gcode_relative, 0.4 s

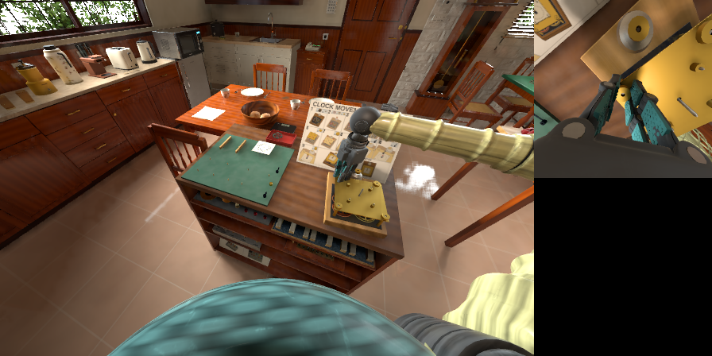R 601 -367 107, 0 0 -100, -98 -21 0, 19. Base. Camera 131 -10 606, 70 -8 -71, -11 -99 0

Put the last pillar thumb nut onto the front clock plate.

G91 G1 X-0.1 Y0.0 Z-0.3 A-0.2 B0.0 C-45.0 S11.6
